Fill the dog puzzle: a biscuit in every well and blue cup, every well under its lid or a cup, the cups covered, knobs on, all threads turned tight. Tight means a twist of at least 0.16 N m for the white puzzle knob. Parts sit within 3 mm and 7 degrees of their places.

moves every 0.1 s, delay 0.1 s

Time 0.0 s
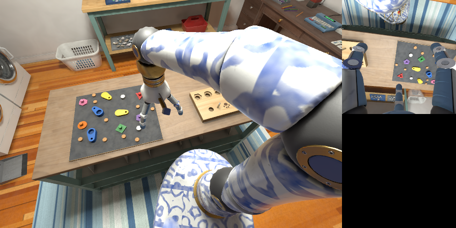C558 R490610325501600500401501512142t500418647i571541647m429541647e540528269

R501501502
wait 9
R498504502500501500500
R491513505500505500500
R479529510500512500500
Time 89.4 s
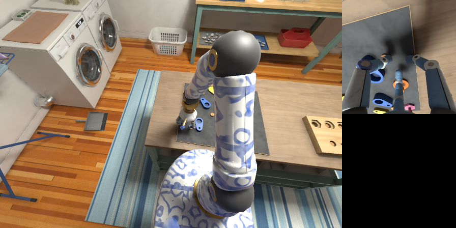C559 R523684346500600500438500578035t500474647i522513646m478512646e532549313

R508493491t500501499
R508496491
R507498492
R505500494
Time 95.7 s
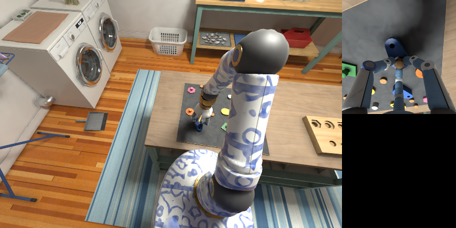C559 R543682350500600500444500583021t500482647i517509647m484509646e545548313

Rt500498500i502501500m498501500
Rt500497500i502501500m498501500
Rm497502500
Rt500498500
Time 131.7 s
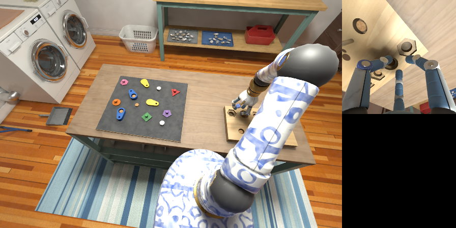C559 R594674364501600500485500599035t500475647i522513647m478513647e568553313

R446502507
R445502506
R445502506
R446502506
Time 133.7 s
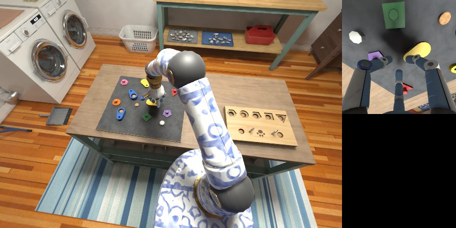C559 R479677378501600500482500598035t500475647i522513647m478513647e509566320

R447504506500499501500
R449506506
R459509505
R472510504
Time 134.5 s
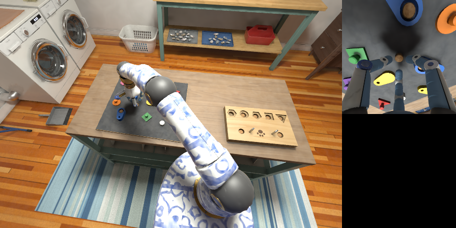C559 R448681382501600500481500598035t500475647i522513647m478513647e493587322

R500502500
R500506501
R500511502
R500514501
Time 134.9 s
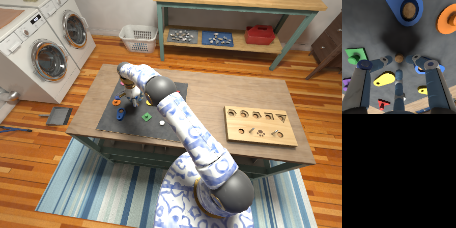C559 R448682382500600500481500598035t500475647i522513647m478513647e493589323

R500514500
R500511500
R500507500
R500504500
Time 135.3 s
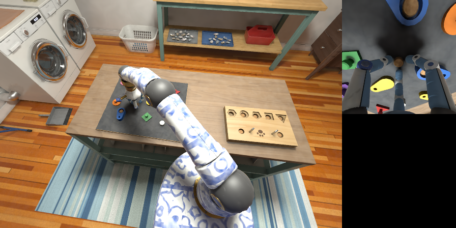C559 R448687382500600500481500598035t500475647i522513647m478513647e492592323

hold
hold
Rt500503500i497498500m503498500
Rt500505500i495497500m505497500
Rt500505500
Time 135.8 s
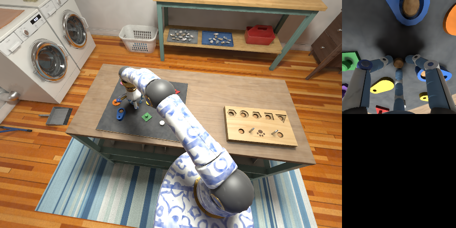C559 R448688382500600500481500598032t500476647i521512647m479512647e492592323

Rt500505500i495497500m505497500
Rt500505500i495497500m505497500
Rt500505500i495497500m505497500
Rt500502499i497498498m504498498
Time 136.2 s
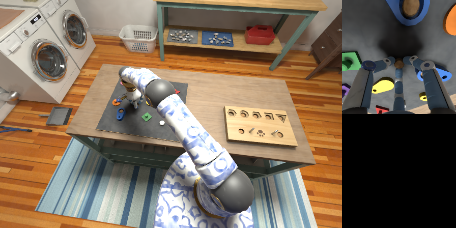C559 R448688382500600500481500598021t500482647i516509648m484509648e492592323

R500502500t500505497i492496495m508495495
Rt500506496i490495494m509494494
Ri491495496m509495496
Rm508496496
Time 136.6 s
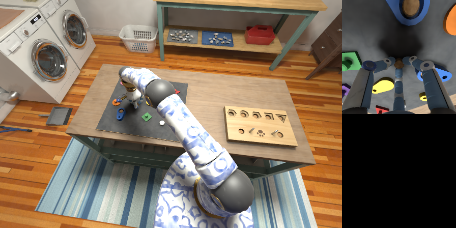C559 R448688382500600500481500598019t500482646i515509646m485508646e492592323

hold
Rt500506498
R501499500
R503491500
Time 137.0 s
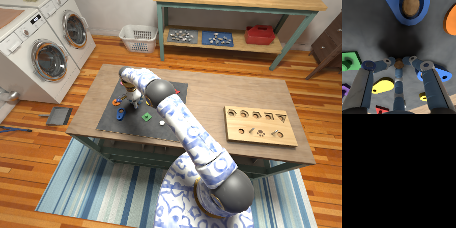C559 R448688382500600500481500598019t500482646i515509647m485508646e492591323

R507483499
R521481497500499500500
R537483495500498500500
R547487494500497500500
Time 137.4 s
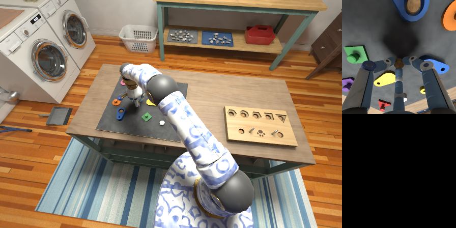C559 R454681382500600500480500598019t500482646i515509647m485508646e498579322

R551492494500497500500
R553495494499498499500
R554497494499498499500
R554498493500497499500
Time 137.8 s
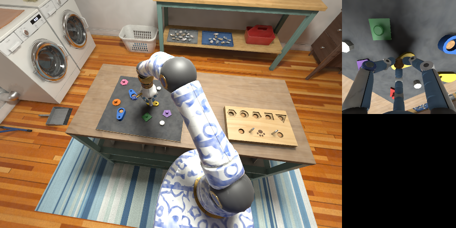C559 R476677379500600500476499597019t500482646i515509647m485508646e510566321

R554499493500497499500
R554499494499498499500
R553499494499498500500
R553500494500497500500
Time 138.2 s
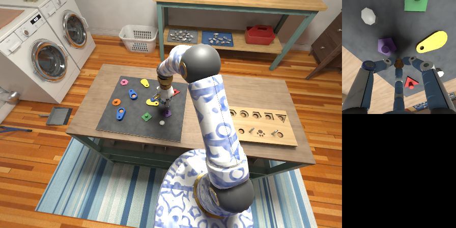C559 R497676376500600501473499596019t500482646i515509647m485508646e519559320

R553500493500497499500
R553500493499498499500
R553500493499498499500
R554501493500497499500
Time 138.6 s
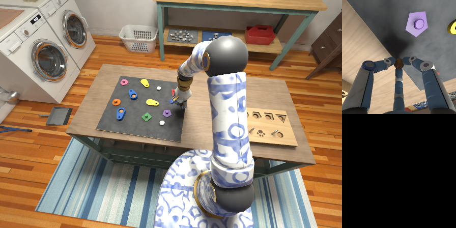C559 R520676373500600501469499595019t500482646i515509647m485508646e532554319

R554500494500497500500
R553500494499498500500
R553501493499498499500
R553501493500497499500
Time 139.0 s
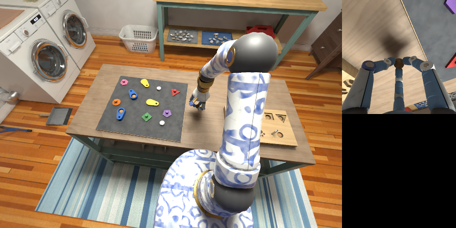C559 R546675370500600500465500594019t500482646i515509647m485508646e548552317

R554501493500497500500
R553501493500498500500
R553501493500498499500
R553500493500497499500i492494495
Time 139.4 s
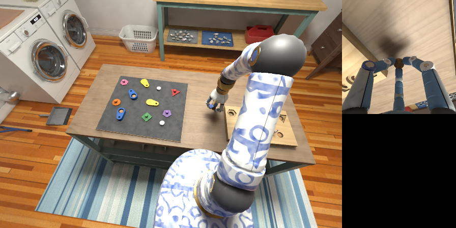C559 R566675367499600500461500592019t500482646i515509647m485508646e558552315

R551501493
R542502494500498500500
R531501496
R517500498
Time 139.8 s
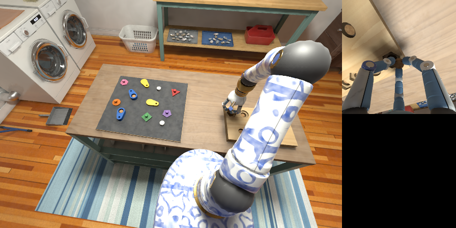C559 R588675364499600500458500591019t500482646i516508646m485508646e569554312

R505501499500500499500
hold
hold
R500505500
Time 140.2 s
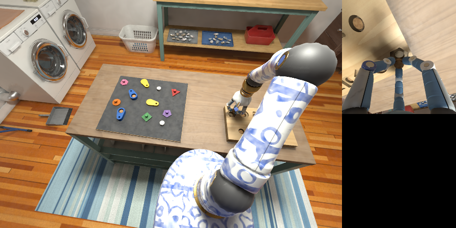C559 R592675364500600500457500591019t500482646i516508646m485508646e571554312

R500509500
R499512500
R499513499t500507497i492496497
R500510499
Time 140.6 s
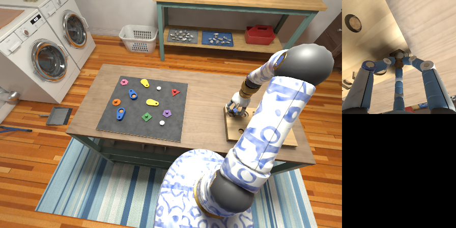C559 R592678364500600500458500591019t500482646i516508646m485508646e572556313

R500507500
R500504500
hold
hold
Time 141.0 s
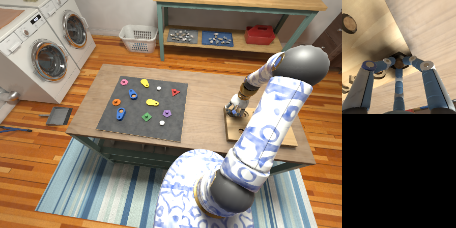C559 R592681364500600500458500591019t500482646i516509647m485509646e572557315

R500501500t500505498i493496497m505497498
Rt500502499i498499499m502499499
Rt500499500i501500500m499500500
Rt500499500i501501500m499501500
Rt500498500i502501500m499501500
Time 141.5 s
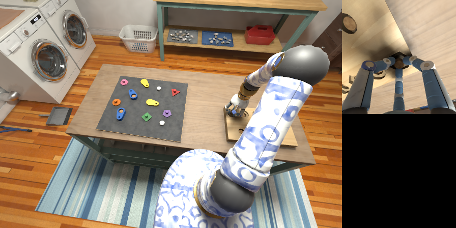C559 R592681364500600500458500591022t500481646i517509647m484509647e572557315

Rt500498500i502501500m498501500
Rt500497500i503501500m497501500
Ri503502500m497502500
Rt500498500i502501500
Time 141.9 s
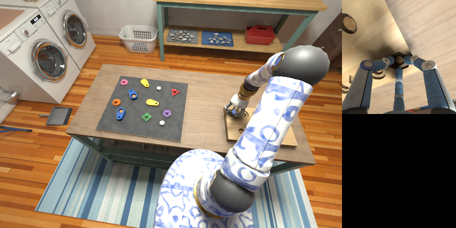C559 R592681364500600500458500591027t500478646i519510647m482511647e572557315

hold
hold
R500497500
R500493500
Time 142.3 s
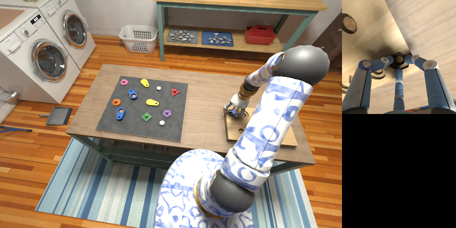C559 R592681364500600500458500591031t500477647i521511647m480512647e572557314

R500491500
R500491500
R500495500
hold
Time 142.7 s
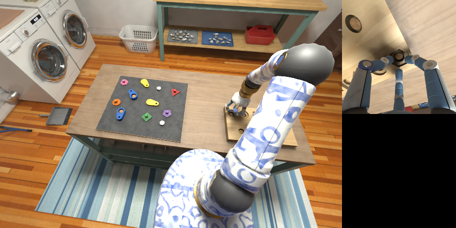C559 R592677364500600500458500591031t500477647i521511647m480512647e571555313

hold
R493496500500499500500t500497500i502502500m498501500
R482491500500498500500t500492500i507504500m493504500
R467493501500497500500t500487500i511507500m488506500
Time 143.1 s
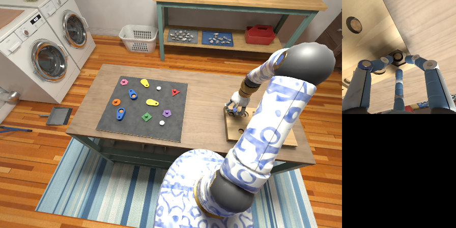C559 R588675364500600500456500590037t500473647i523513647m478513647e569553312

R455497501500496500500t500489500i510506500m489506500
R448499501500495500500
R446500502500495501500
R444501502500494501500
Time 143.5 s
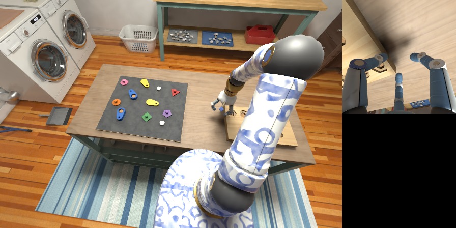C559 R570674364500600500451500587059t500463647i532518647m468519647e561550312

R444502502500494500500
R444502501500495500500
R444502501499495501500
R445502501499495501500
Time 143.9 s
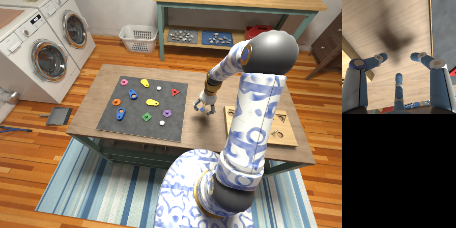C559 R546674365500600500444500583060t500462647i533519647m467519647e550549313

R445503502500495500500
R444503502500494500500
R444502501500494501500
R445502501500495501500
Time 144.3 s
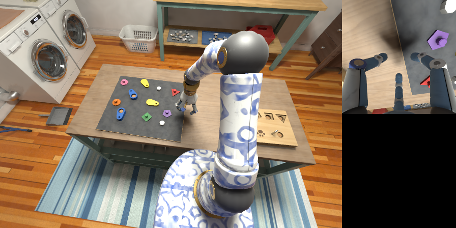C559 R521675366501600500437501578060t500462647i533519647m467519647e538550315

R446503501500495501500
R445503502501495501500
R445502502500495500500
R445502502500494500500
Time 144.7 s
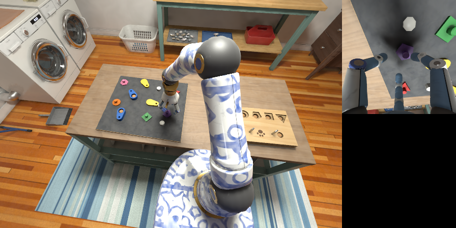C559 R494675367500600500431501573060t500462647i533519647m467519647e522555317

R445503501500494501500
R445503501501495501500
R445503502501495501500
R445503502500495501500
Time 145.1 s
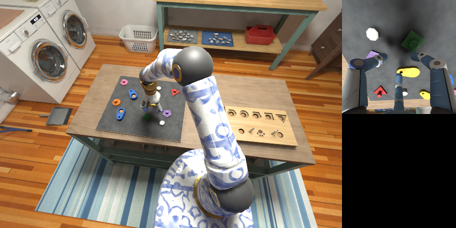C559 R470676367500600500425500567060t500462647i533519647m467519647e510563319

R445503502500495501500
R445503502501495500500
R445504502501494500500
R446504502501494501500
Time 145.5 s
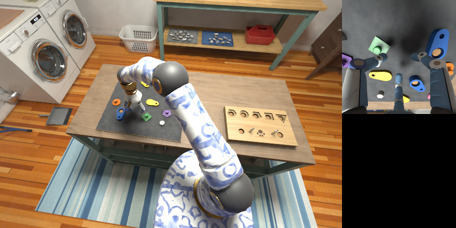C559 R449677368501600500421501561060t500462647i533519647m467519647e500571319

R447505502500495501500
R457506502500496501500
R469507502501497501500
R484505501
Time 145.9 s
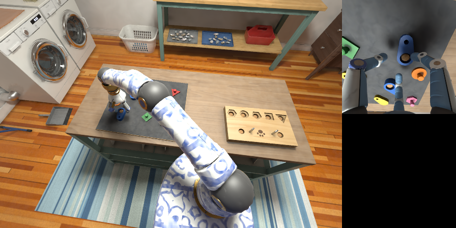C559 R429679369501600499417501555060t500462647i533519647m467519647e488589319

hold
hold
hold
hold
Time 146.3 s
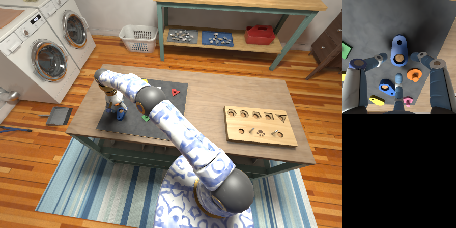C559 R426679369500600500416500555060t500462647i533519647m467519647e485594318

R499502500
R499504500500499500500
R499508500
R500510500
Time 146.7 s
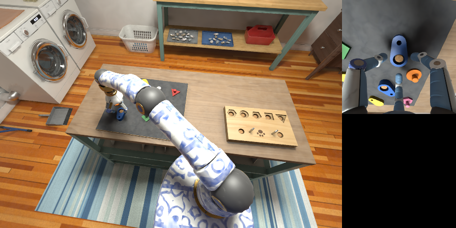C559 R426681369500600500416500554060t500462647i533519647m467519647e485595318

R500512500
R500514500
R500512500
R500507501
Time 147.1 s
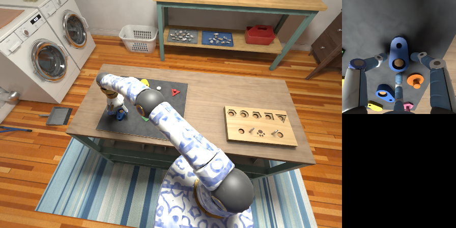C559 R426686369500600500416500554060t500462647i533519647m467519647e484598318

R500504501
R500502500
hold
hold
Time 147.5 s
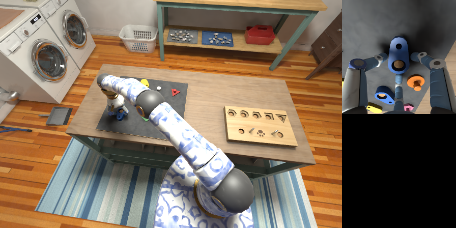C559 R426687369500600500416500554060t500462647i533519647m467519647e484599319

Rt500503500i497498500m503498500
Rt500505500i495497500m505497500
Rt500505500i495497500
Rt500505500i495497500m505497500
Rt500505500i495497500m505497500
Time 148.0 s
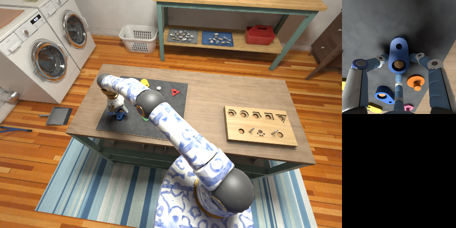C559 R426687369500600500416500554050t500467647i529516647m471516647e484599319

Rt500499500i499500500m505497500
Rt500499500m505497500
Rt500511497i487492495m511494496
Rt500521492i475485488m521488489
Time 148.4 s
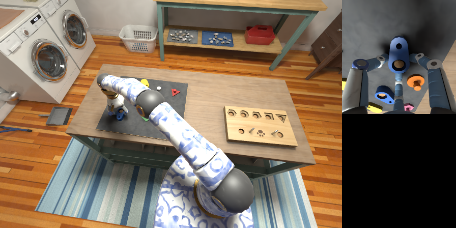C559 R426687369500600500416500554046t500467647i528517647m476514647e484599319

Rt500528487i467480480m528484482
R500499500t500527488i468480481
R501491500t500526489i469479481m527485484
R503481499t500525489
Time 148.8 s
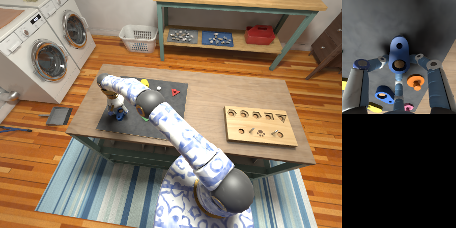C559 R426685369500600500416500554042t500470646i526516647m478513646e485598318

R513471497500497500500
R525467495500493500500
R538472493500490500500
R546481491499488499500
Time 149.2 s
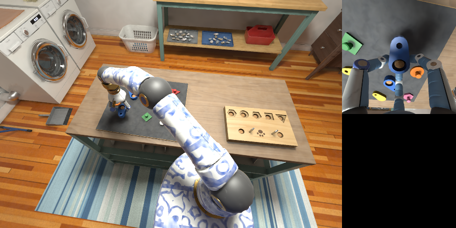C559 R436673367499600501412499547042t500470646i526516647m478513646e493578318

R551487490499487499500
R553491489499487499500i469478481
R554493489500487499500
R554495489500486499500
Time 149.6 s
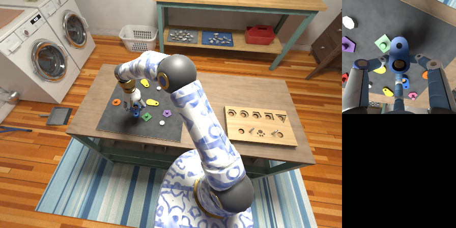C559 R455668363499600501405499531042t500470646i526516647m478513646e504565317

R554496490499486499500
R553497490499486499500
R553498490499486499500i470477481m526485485
R553498489499486499500
